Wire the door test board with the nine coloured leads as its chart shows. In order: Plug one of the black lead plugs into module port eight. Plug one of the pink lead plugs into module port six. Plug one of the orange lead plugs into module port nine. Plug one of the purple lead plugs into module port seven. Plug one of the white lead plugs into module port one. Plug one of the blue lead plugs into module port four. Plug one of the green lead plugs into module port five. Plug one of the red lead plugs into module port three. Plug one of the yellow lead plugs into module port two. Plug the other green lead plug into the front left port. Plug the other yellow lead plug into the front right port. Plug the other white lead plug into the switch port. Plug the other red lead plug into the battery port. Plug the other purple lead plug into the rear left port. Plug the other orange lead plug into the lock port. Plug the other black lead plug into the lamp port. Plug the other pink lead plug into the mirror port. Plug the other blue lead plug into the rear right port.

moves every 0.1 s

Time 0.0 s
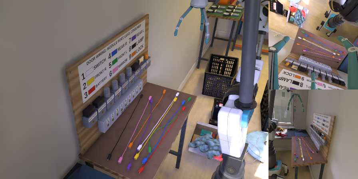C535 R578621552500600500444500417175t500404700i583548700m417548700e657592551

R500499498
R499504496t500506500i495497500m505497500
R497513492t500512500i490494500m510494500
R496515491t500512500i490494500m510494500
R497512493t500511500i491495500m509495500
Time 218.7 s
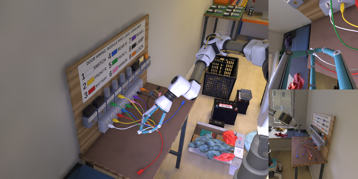C535 R510711472436570468563572531005t500496697i510505700m489505699e611640565

R503466487499526503500
R501469488499526503500
R498471490499525503500
R491476494500525503500
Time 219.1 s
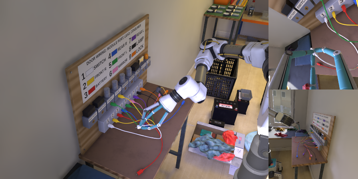C535 R510703470428568483566573515005t500496697i510505700m489505699e606646560

R484481499500525503500
R475487504500526502500
R466492509500526502500
R459496513501526502500
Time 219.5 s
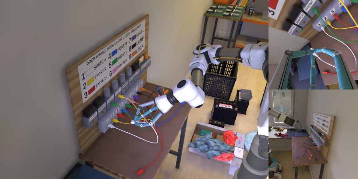C535 R501698473425566506566575494005t500496697i510505700m489505699e596649552

R455499516501526503500
R451501519501525503500
R447502521501524502500
R445503523501521502500
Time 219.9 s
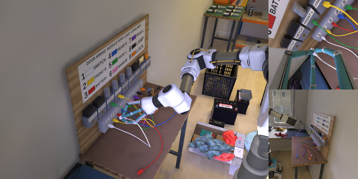C535 R488698480427564524561577480005t500496697i510505700m489505699e586652541

R445504524501518502500
R454504521501512501500
R465504516
R479502510
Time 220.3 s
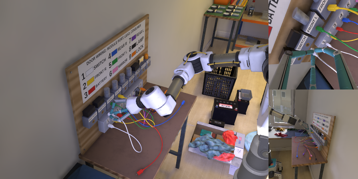C535 R473700488431564536557577471005t500496697i510505700m489505699e579651533

hold
hold
hold
R501499499500500501500
hold
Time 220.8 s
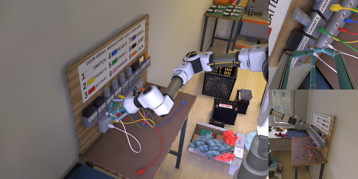C535 R470700489431563536556577471005t500496697i510505700m489505699e579651532

hold
hold
R499498499500499499500
R498498500
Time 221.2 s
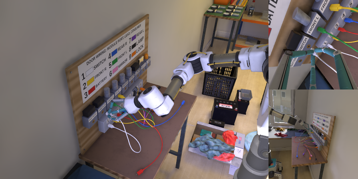C535 R470701489431563536556577471005t500496697i510505700m489505699e579651532

hold
R498498500
R496498500
R493499502
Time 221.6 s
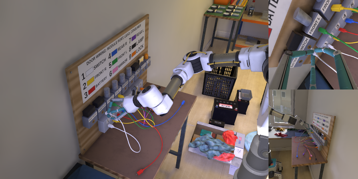C535 R469700490431564535557577471005t500496697i510505700m489505699e579651532

R492499503
R493499503
R494499502
R495498502
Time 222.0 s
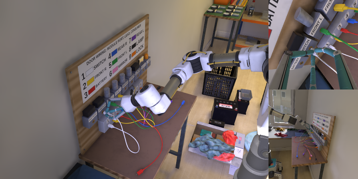C535 R467700491431564535557577471005t500496697i510505700m489505699e578650532

R495499502t500515494m527486487
hold
hold
hold
R497498502
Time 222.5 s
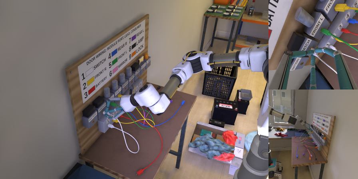C535 R466700491432564535557577471005t500497696i510505700m489506699e578650531

R496498503
R494498504500500500500
R493498505
R493499505
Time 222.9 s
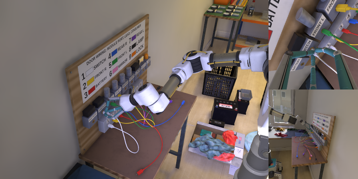C535 R465700492432564535557577471004t500499696i510506699m489506699e578650531

R494499505t500511496i472484486m528485487
hold
R495500504i473484487m527485487
hold
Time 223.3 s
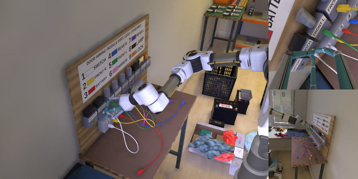C535 R465700492432564535557577471003t500500696i510505699m489506699e578650531

hold
R499500502t500505498i486492494m514492494
R504499499t500501500i500501500m500500501
R510495496t500499500i501501500m499500500
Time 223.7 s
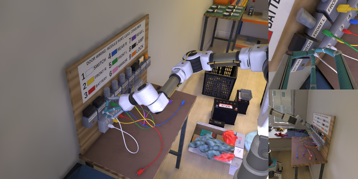C535 R465700492432564535557577471006t500499696i511506700m488507700e578650532

R516490492m501500500
R521490489501501500500t500499500m501500499
R523492487t500498500i501501500m501501499
R517496490t500493501i503502500m497502500
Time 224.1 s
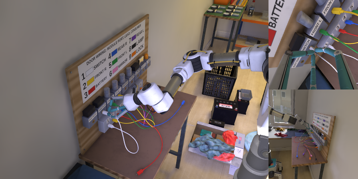C535 R469698490432564535557577471007t500498696i512506700m488507699e579650533

R510498493t500490502m498501500
Rt500490503
Rt500493502
hold
hold
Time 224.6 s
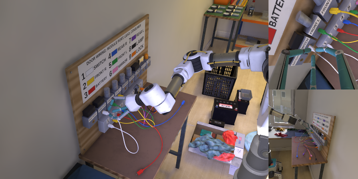C535 R472697489432564536557577471019t500485699i515508700m486508699e579650533

R499499499t500502501i497499500m502499500
R497499499499501500500t500504501i495497500m504498500
R495500500t500504500m504498500
R495502500t500506500i495497500m504498500
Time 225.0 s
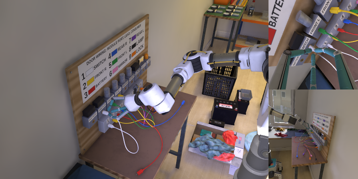C535 R471697489432564536557577470011t500488700i510506700m489506699e579650532

R496504500500500500500t500506500i495497500m504497500
R497505500t500505500i495497500m504497500
R498505500t500505500i495497500m504497500
R498505500m505498500
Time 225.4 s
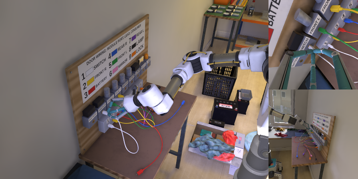C535 R470699489432564536557577470000t500494700i505503701m494503700e578651532

R498504501t500503499i496498498m503499499
R497502501t500512495i485491493m514492494
R496500502t500526488i468481482m530482483
R496499502t500538479i454473468m545474469
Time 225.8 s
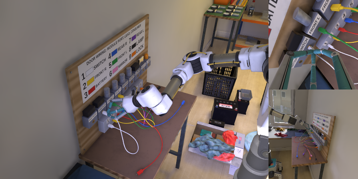C535 R469700490432564536557577470000t500497699i503504700m496503699e578651531

R495498502t500540477i452471465m547472466
R494497503t500538478
R493496505t500537480
R492496506
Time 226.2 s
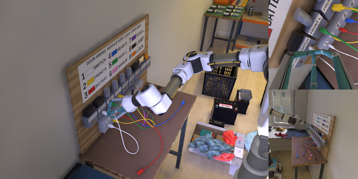C535 R468700490432565535557576470000t500500697i503506700m496505699e578651531

R492496507t500535481
R491496508
R490496508
R490497508
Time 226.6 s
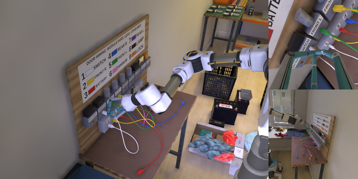C535 R468699490433565535558576470000t500502696i503508700m496507699e578650532

hold
hold
R496498505t500531483i453467466m546468467
R501497502t500520489i465474477m534475478
R507489497501500501500t500497499i491489493m510489493
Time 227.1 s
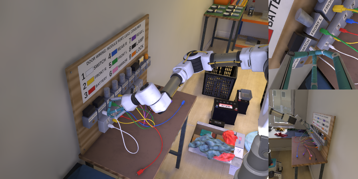C535 R468699490433565535558576470000t500503696i502508700m496508699e578650532

R515479490500497500500t500482503i510500499m491500499
R528471479500491499500t500482503i513503500m489503501
R542471469499485498500m490506502
R547479464500480498500
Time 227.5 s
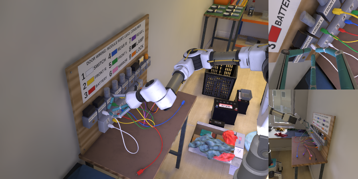C535 R474693486431566530560575474020t500483699i514509699m486508699e580648536

R545490462500477498500
R539504463500475498500
R532512463500474498500
R528518464500474498500
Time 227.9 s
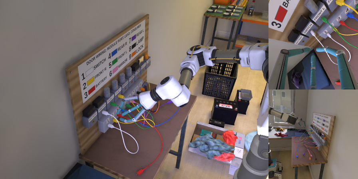C535 R486692473427567512566574490023t500482699i516509699m484509700e586647543

R526520465500474498500
R525521465499474498500
R524522465500473498500
R524522465500473498500
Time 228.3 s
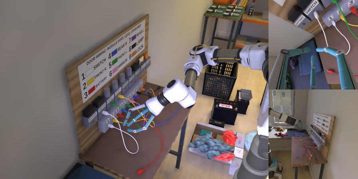C535 R494699462428569491568573509023t500482699i516509699m484509700e590649547

R524522465500473498500
R523524465500474498500
R521529468500474498500
R517541473501475498500
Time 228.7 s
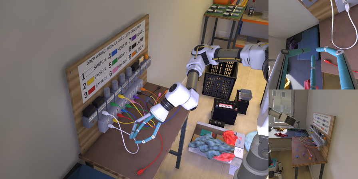C535 R501705451433570474565572526023t500482699i516509699m484509700e593649549

R513554479501477498500
R508562487501480498500
R504564493500484499500
R502555498500488499500
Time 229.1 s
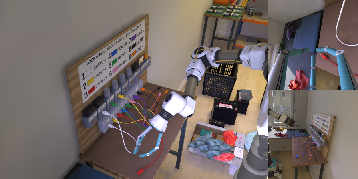C535 R505724444444572459558570543023t500482699i516509699m484509700e594653548

R501542500500491500500
R500525500
hold
hold
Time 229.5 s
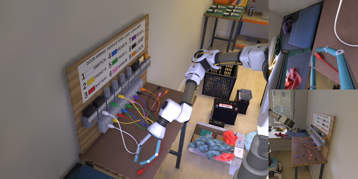C535 R505735444447572454554570547023t500482699i516509699m484509700e595656547

hold
hold
R504507496
R506514493
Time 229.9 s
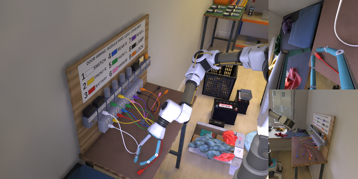C535 R506736443447572454554570547023t500482699i516509699m484509700e595657547

R509523490501500499500
R510526489
R508526491
R507524493
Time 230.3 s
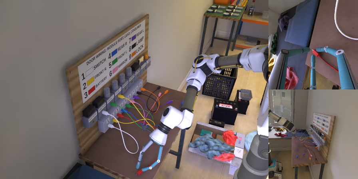C535 R508744441448572455555569548023t500482699i516509699m484509700e596662544

R504519496
R503515496t500503500i498499500m503498500
R502510497t500505500i496497500m505497500
Rt500505500
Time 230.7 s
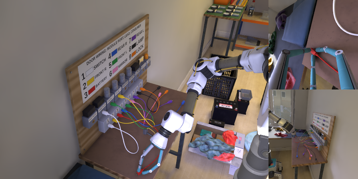C535 R509749440448573455555569548018t500485699i514508699m487507700e597666542

R501503499t500505500i496497500m505497500
R501502499t500505500i500501500m500501500
Rt500505500
Rt500507497i490496496m511496496
Rt500508496i487494495m514493495
Rt500505497i490496497m511495496
Rt500507498i489496497m511496496
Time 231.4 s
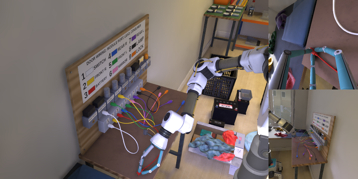C535 R509750440448572455555569547010t500490699i512505699m490504699e597667542

Rt500508498i487496497m512495496
Rt500509497i486495495m514495495
Rt500510496i485494494m515494494
R500499499t500511496i483493494m517493494
R500488499500502500500t500511496i482493493m518492493
R499473500500505500500t500511496i481492492m520491492
R498453500500509501500t500511496i479491491m522491490
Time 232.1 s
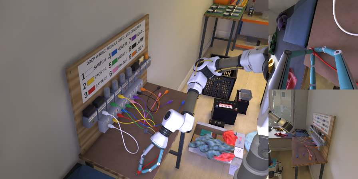C535 R509746440446572456556569546007t500493697i512505699m490504699e597666542

R496437501500514501500i477490491m523490490
R495429502499518501500t500511496i475490489m525489489
R494425503499522502500t500512496i474489489m526489488e494489502
R493431505499524502500t500513495i473489488m528488487e492495496
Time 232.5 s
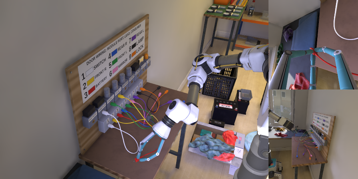C535 R506724442438571466563570534006t500494697i511505699m490504699e595661544

R493437506499526503500i472488487e489499490
R492447508499526503500
R492454508500527503500t500512496i471489487m529488487
R489461510500527503500
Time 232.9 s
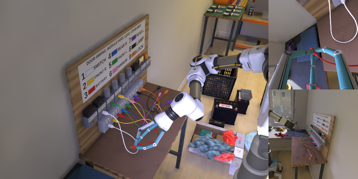C535 R504709445430569482567572517006t500495697i511505699m490504699e591661541

R485465511500527503500
R477472514500527503500t500511496m530489486
R469478517500527503500
R459486520501527503500
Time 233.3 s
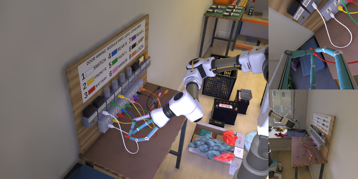C535 R496699452426567505567574495006t500495697i511505699m490505699e585661532

R451493524501527503500i470490487m530489486
R443498526501526503500
R439501529501525503500
R437503529501522503500t500510496i471491487m529490487
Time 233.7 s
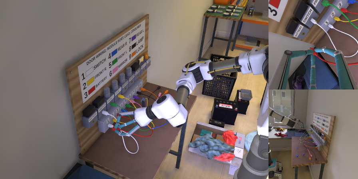C535 R481699461428565524562576480006t500495697i511505699m490505699e577661522

R439504529501518503500
R449504525501512502500m530491486
R462504519
R478502512
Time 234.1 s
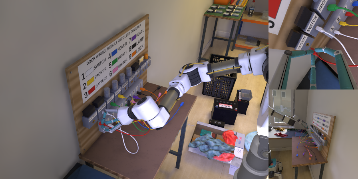C535 R463700471432563536556577471006t500495697i511506699m490505699e572658513

hold
R496499501t500509497i470492487
hold
hold
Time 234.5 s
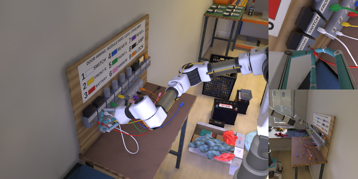C535 R461701472431563536556577471006t500495697i511506699m490505699e572658513

R501499498t500508498m531491486
hold
Rt500507498
hold
R501500498i469492486
Rm531492486
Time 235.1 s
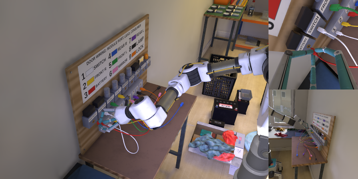C535 R461701472431563536556578471006t500495697i511506699m490505699e572658513

hold
hold
R499499499t500506498
R497498499499500499500
Rm532492486
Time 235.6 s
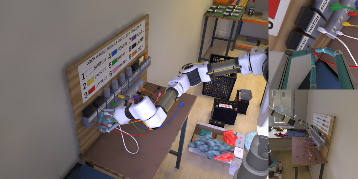C535 R460701471432564536556577470006t500495697i511506699m490505699e572658512

R497498500
R496499501
R493499503t500505498
R492499503
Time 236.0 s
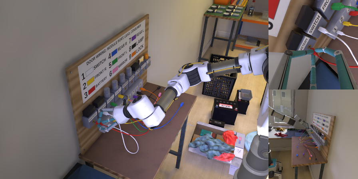C535 R459701472432564535557577470006t500495697i511506699m491505699e571657512

R492498503i468492486
R494498503t500505499
R494498503m532492485
R496499502
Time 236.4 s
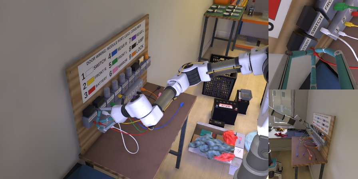C535 R457701473432564535557577470006t500496697i511507699m490506699e571656511

Ri468492486
Rt500503499
Rm532491485
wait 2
R497499503t500503499
R496499504
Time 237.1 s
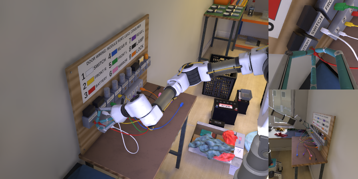C535 R457701473432564535557577470006t500496697i511508699m490507699e571656511

R495499505
R494499505501501500500
R494500505
hold
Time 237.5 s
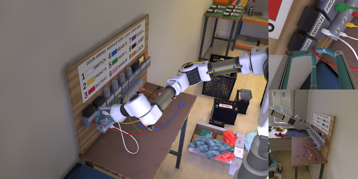C535 R456700474432564535557576470007t500497697i511509699m490508699e570656511

R495500505
hold
hold
hold
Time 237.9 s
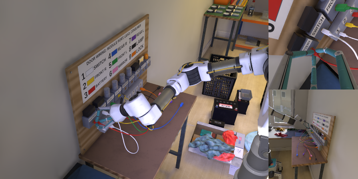C535 R456700474433565536557576470007t500498697i511509699m490509699e570656511

hold
R499500502i479493492m522493492
R502499500t500501500i495498499m505498499
R508495498t500499500i501500500m499500500
R514491495i499500500
R520490491t500498500i500500499
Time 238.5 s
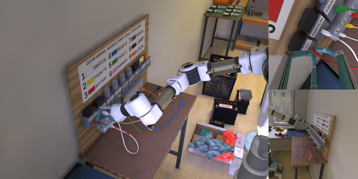C535 R457699474432564536557577470010t500497697i513510700m488509700e571656512

R522491488t500498500i500501499m500501499
R517494490t500496500i502502500m498502500
Rt500492501i502500500m498500500
Rt500491502i501498500
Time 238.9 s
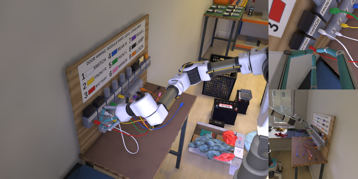C535 R462697471432564536557577470015t500492697i514511699m487510699e571657513

Rt500493502i500498500m499498500
hold
Rt500498501
hold
R501499499t500502500i499499500m501499500
R503501499500499500500t500505500i497498500m503498500
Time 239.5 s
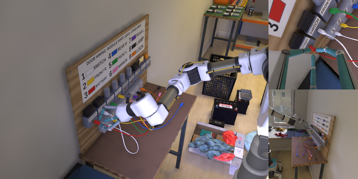C535 R463697471432564536557577470020t500484700i514509699m486508699e571657513

R504502500t500505500
R503504501t500504500i497498500m503498500
R500504502t500505500i497498500m503498500
R498505501t500505500m503498500
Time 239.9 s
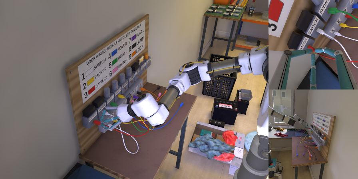C535 R463698471432564535557577470010t500490699i510507699m489506699e572657514

R497505501t500505500i497498500m503498500
R497505500t500504500i497498500m503498500
R497505500t500503500m503498500
R497504500i497498500m504498500
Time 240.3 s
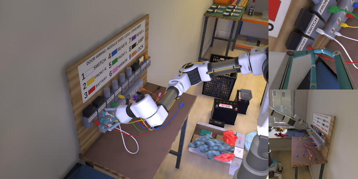C535 R462700472432564536557577470001t500496700i507505699m493504699e572658514

R497502500i496497500m504497500
R496500500t500503500m505497500
R495499501t500505500i495497500m506496500
R494498502i494496499m507495499
